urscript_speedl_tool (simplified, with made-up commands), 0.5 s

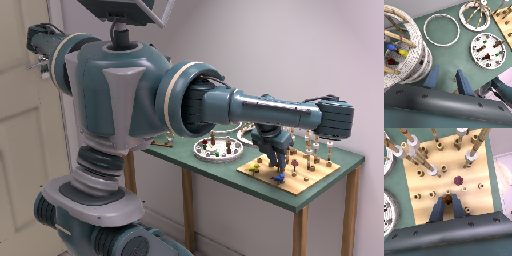R 220 821 1548, 23 94 25, 73 0 -68, 20. L -102 754 1849, 54 84 8, 15 0 -99, 40. Base. Camera 864, -2 41 91, 100 4 0

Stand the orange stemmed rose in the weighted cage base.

right: speedl(in_tool([0.034, -0.094, -0.040, -0.02, 0.00, 0.05]), a=5)
right: rq_move(209)
left: speedl(in_tool([0.000, 0.000, 0.000, 0.00, 0.00, 0.00]), a=5)
left: rq_move(161)
set_base([0.000, 0.000, 0.000])
